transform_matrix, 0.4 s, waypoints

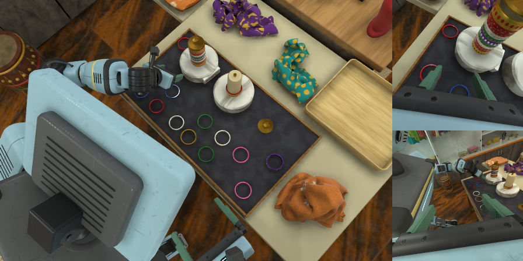R 304 -128 356, -3 92 -40, 100 2 -4, 110. L 517 369 74, 58 24 -78, 38 -92 0, 72. Base. Camera 353 -151 1004, 11 29 -95, 80 -59 -9
right matrix: 0.024 0.999 -0.032 0.304 0.398 0.020 0.917 -0.128 0.917 -0.035 -0.397 0.356; gripper: 0.110
left matrix: 0.721 0.384 0.577 0.517 0.302 -0.923 0.237 0.369 0.624 0.004 -0.782 0.074; gripper: 0.072
base: 0.000 0.000 0.000

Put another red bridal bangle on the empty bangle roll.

left matrix: 0.666 0.519 0.536 0.487 0.409 -0.855 0.319 0.431 0.624 0.007 -0.782 0.056
